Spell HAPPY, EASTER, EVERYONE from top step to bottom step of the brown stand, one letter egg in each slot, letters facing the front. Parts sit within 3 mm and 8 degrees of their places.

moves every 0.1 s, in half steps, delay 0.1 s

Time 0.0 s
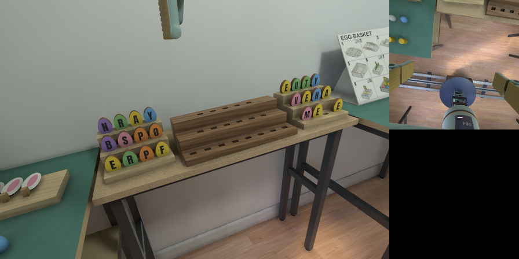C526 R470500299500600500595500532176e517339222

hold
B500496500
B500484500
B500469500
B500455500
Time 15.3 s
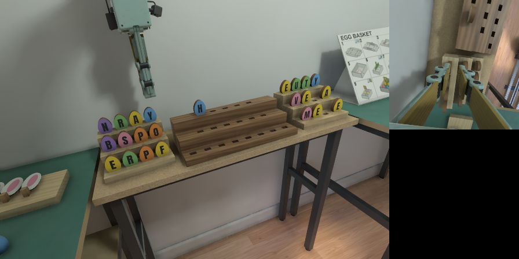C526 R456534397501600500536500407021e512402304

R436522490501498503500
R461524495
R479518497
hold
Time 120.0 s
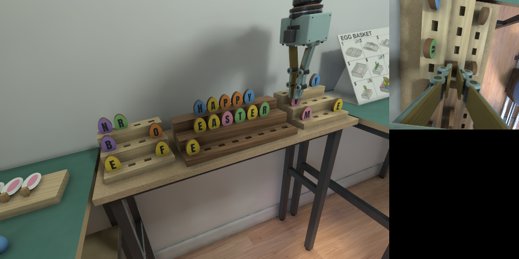C526 R584557421500600500531500405010e582405324

R500490500
R500474500
R495448497
R484430493
R459424478
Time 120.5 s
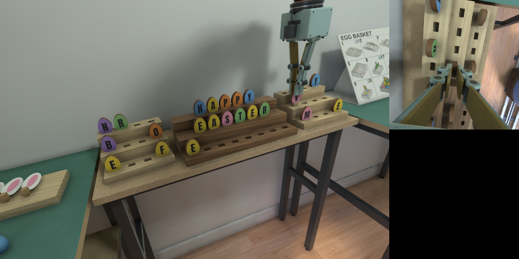C526 R584552421500600500531500405010e582402322

R436434467
R414454453
R401468448
R396484445
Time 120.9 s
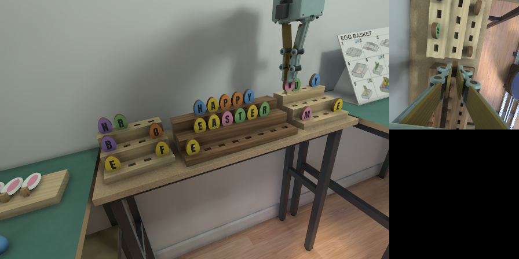C526 R572539415500600501531501405010e575391314

R395494446
R396504445
R396510445
R397516443
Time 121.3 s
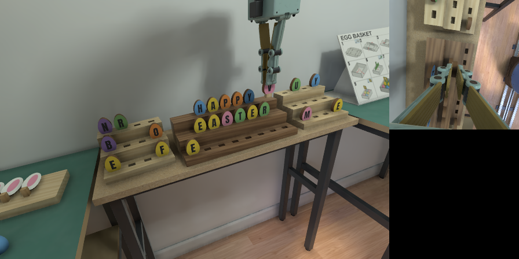C526 R550537403501600501531501405010e563384307

R396522445
R397526446
R397530446
R399536447
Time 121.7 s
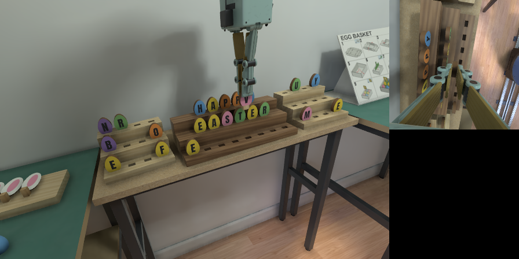C526 R529541392501600501531500405010e551382303

R402542449
R409548453
R421552457
R438554468
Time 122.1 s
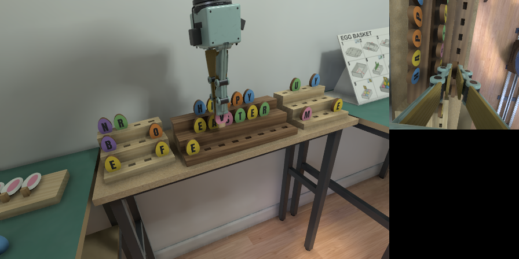C526 R509550381501600500531500405010e538384301

R459550478
R479538488
R491524495
R498512499
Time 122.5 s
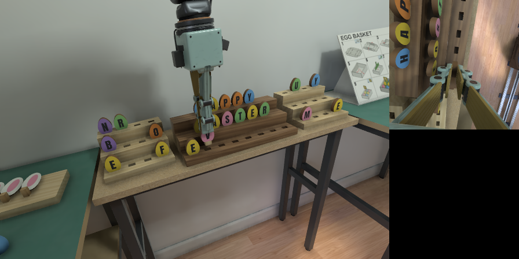C526 R499560376501600500531500405010e530389302

hold
hold
hold
hold
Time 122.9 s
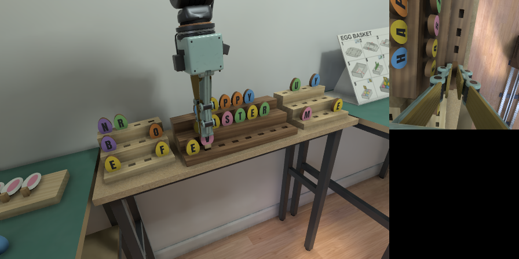C526 R499561376500600500531500405010e531389303

R499502502
R499506502
R500510500
R500512500
R500512500
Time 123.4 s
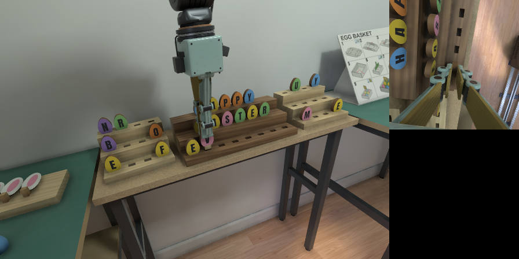C526 R499563376500600500531500405010e530390303

R500512500
R500512500
R500512500
R500510500
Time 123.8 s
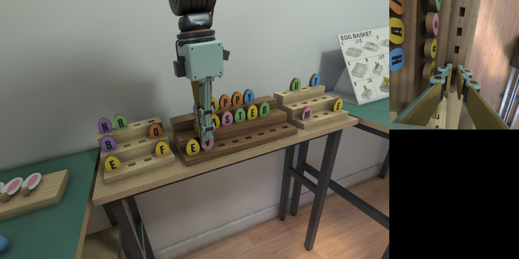C526 R499565376500600500531500405010e530391304

R500508500500500500510
R500504500
hold
hold
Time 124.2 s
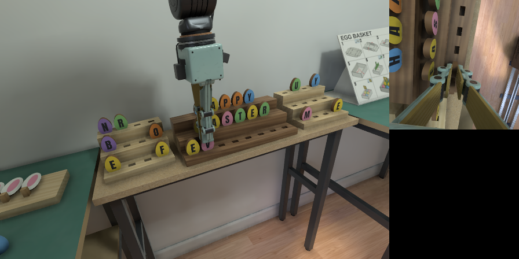C526 R499566376500600500531500405014e529393305

hold
hold
R500500500
hold
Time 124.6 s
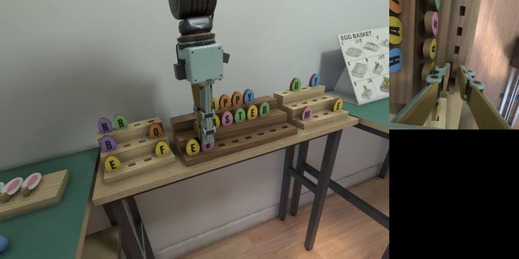C526 R499566376500600500531500405021e529393305

hold
hold
hold
R500490500
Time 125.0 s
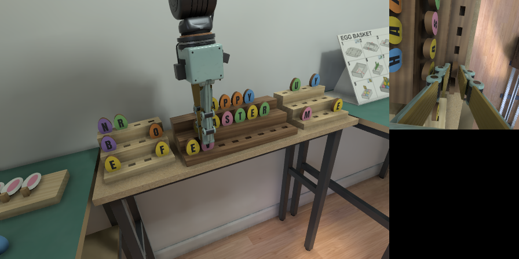C526 R499566376500600500531500405021e529393305

R500478500
R497458498
R489448498
R465446493
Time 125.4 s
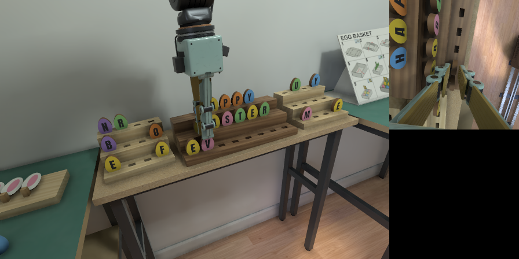C526 R499561376500600500531500405021e530390303

R440456487500498500500
R415466482
R404468478500496500500
R395472477
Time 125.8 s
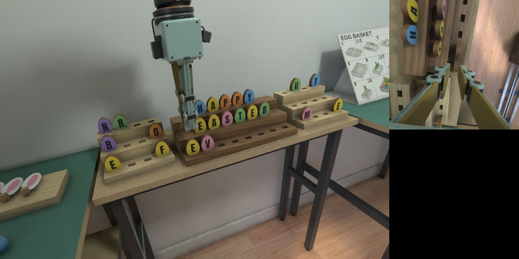C526 R486552373500600500532500405021e526386297

R393478476
R392484478499498502500
R393488476499496502500
R393492476499496502500
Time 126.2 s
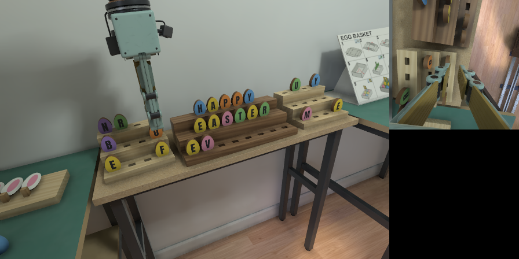C526 R464547368501600500534500406021e514387292

R395496477499496502500
R401500478
R409504481501496503500
R427512482
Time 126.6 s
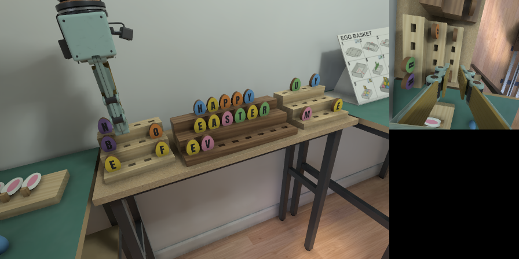C526 R443546363502600500536499407021e502392288

R444518488
R469518493
R486516496
R497510501
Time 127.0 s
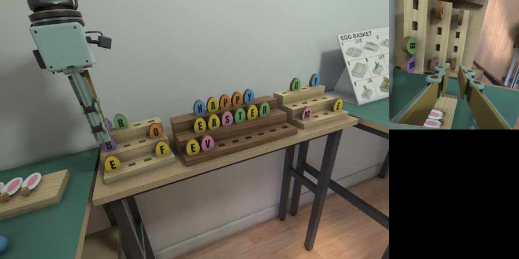C526 R433550361501600500537499407021e495397287

hold
hold
hold
hold
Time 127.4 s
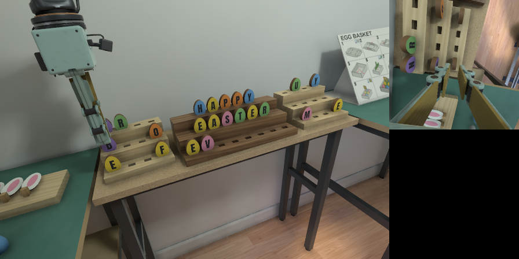C526 R432550361500600500537500407021e494397288

hold
R500508500
R500520500
R501540498
R501554498
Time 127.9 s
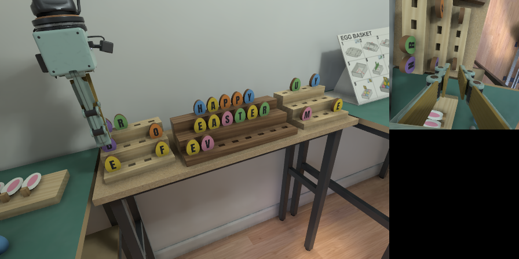C526 R432552361500600500537500407021e494398288

R500560500
R500556500
R500538500
R500522500
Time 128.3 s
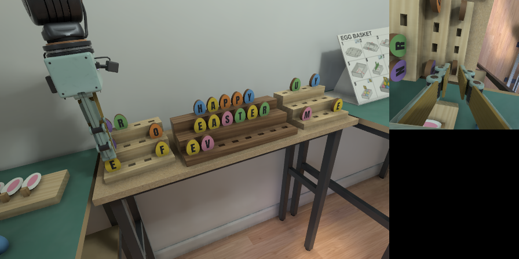C526 R432563361501600500537499407021e491404291

R500510500
hold
hold
R500498500500500500479
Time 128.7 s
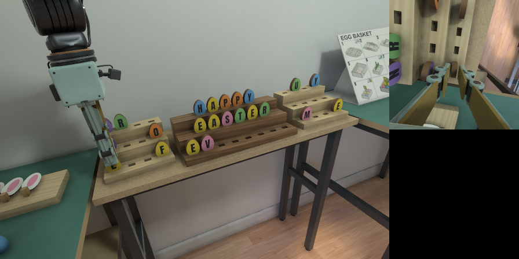C526 R433567361500600500537500407021e491406292

hold
hold
hold
hold
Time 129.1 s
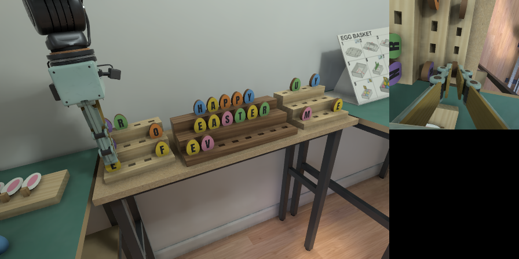C526 R433566361500600500537500407011e491406292

hold
R500490500
R500478500
R503456502
R511444502
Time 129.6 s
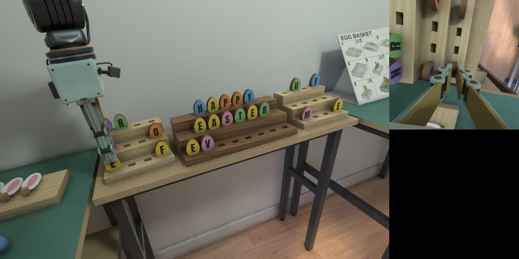C526 R432564361500600500537500407010e491405291

R535442507
R562448516
R587460522497502501500
R601466523
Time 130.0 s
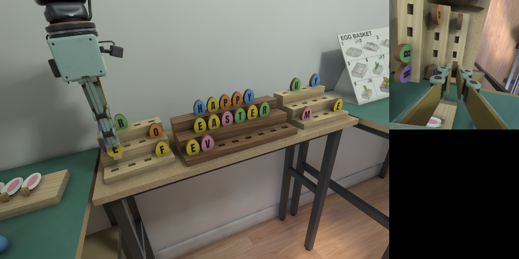C526 R439553362500600501537501407010e498396289

R605474523498502499500
R608478525499502497500
R607482527500504496500
R610486526
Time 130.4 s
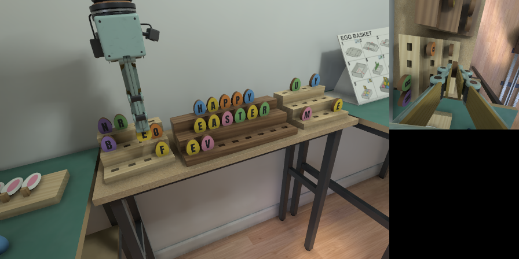C526 R460547367498600500536501407010e512388291

R610490526499502497500
R610494526499502497500
R610500526
R607506527500502496500
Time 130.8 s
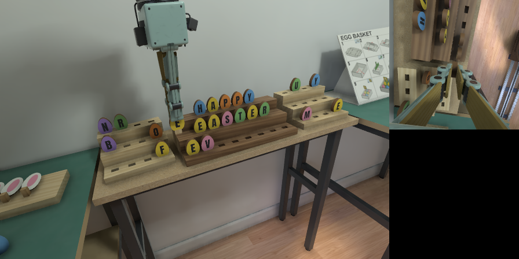C526 R483545373498600500534501406010e525383294

R602512524499504497500
R593522523
R571536517
R548548510502502497500
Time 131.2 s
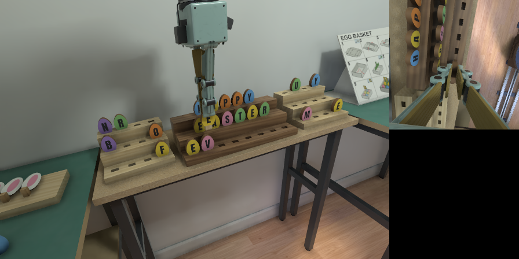C526 R504547378499600499532500405010e537382298

R523554504
R506554501
R499540502
R498524499
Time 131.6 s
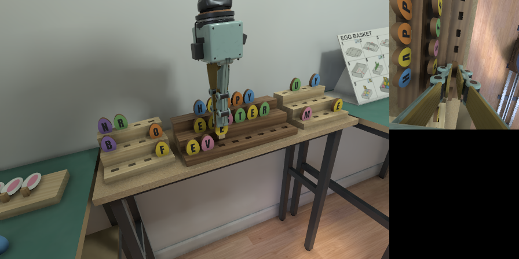C526 R511558379500600500531500405010e538387304

R500510500
hold
hold
hold
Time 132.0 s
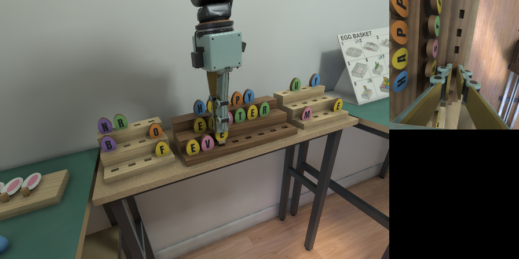C526 R511561380500600500531500405010e537389305

hold
R498502499
R498504499
R501508498
R501510498
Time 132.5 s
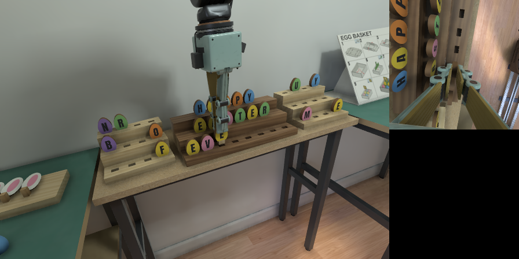C526 R510562379500600500531500405010e537389305

R500512500
R500512500
R500512500
R500512500
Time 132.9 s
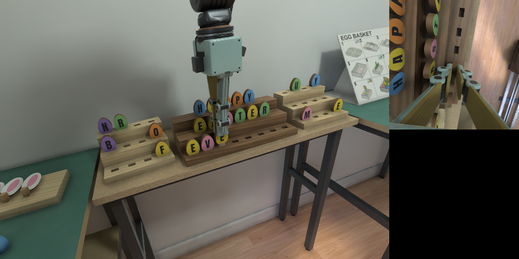C526 R511564379500600500531500405010e537390306

R500512500
R500510500
R500506500500500500510
hold
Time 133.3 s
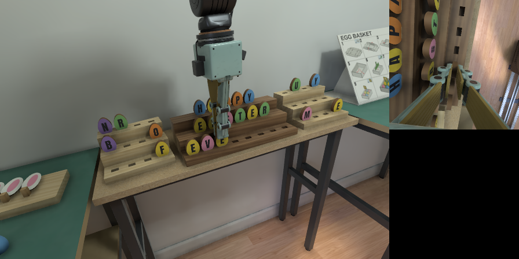C526 R510566379500600500531500405010e537392307

hold
hold
hold
hold
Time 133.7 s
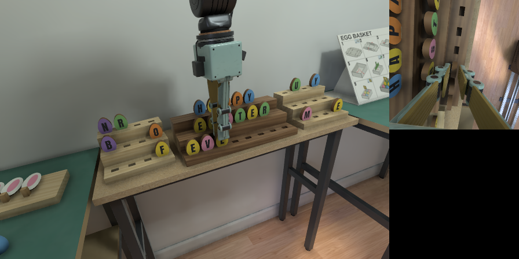C526 R510566379500600500531500405021e536392307

hold
hold
hold
hold
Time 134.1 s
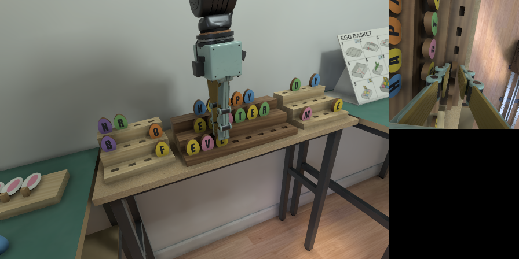C526 R510566379500600500531500405021e536392307

R500490500
R500478500
R497454501
R490438501
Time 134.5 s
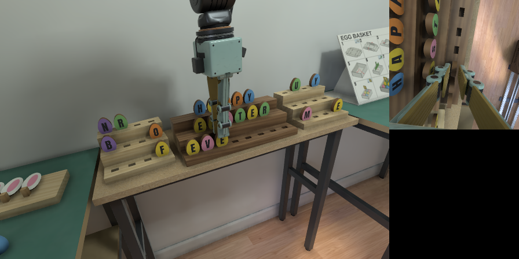C526 R511564379500600500531500405021e537391306

R469428505
R444434508
R420444513498498499500
R406450514
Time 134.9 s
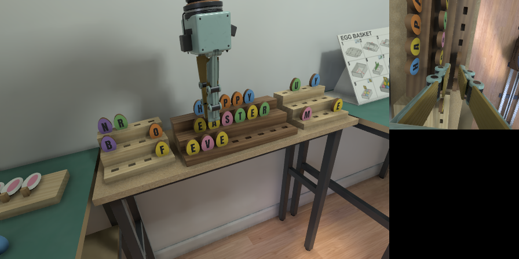C526 R503550380500600501531500405021e536385301

R397458516500496500500
R395466516
R395470516
R392476517499498502500
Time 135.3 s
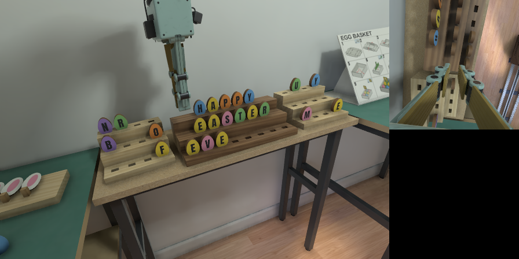C526 R482541383501600500533500406021e526387298

R390480516501496503500
R389484518501496503500
R389488518
R391494519501498503500
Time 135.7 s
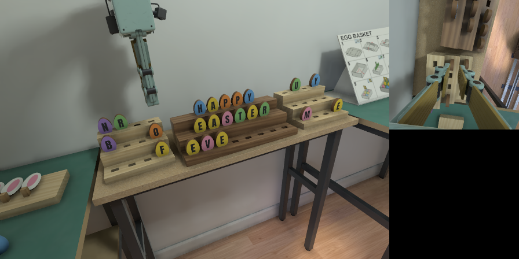C526 R463537386501600500535499406021e514394298

R397500516
R406502514502496504500
R423512512
R443516510
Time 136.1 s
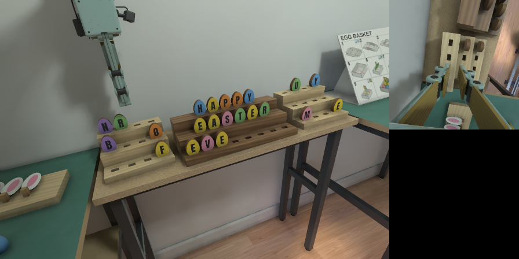C526 R440536389501600499537499407021e502405300

R465518507
R484516504
R495510501
hold
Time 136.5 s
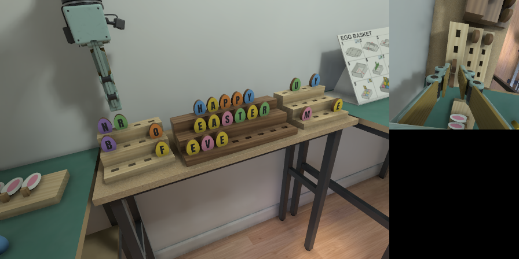C526 R433539391501600500537500407021e497412302

hold
hold
R500508500
R500520500
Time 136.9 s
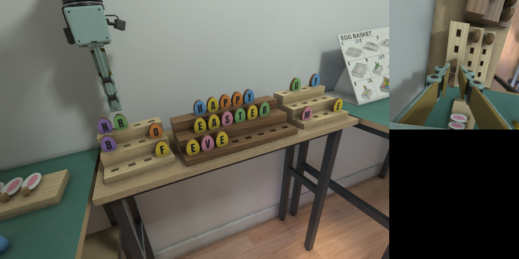C526 R433539391500600500537500407021e498411301

R500534500
R500542500
R500536500
R500524500
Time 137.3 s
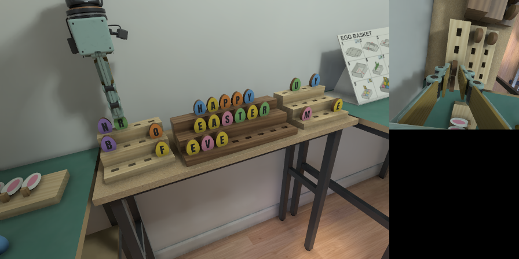C526 R433546391500600500537500407021e497414303

R500508500
hold
hold
R500500500500500500479
hold
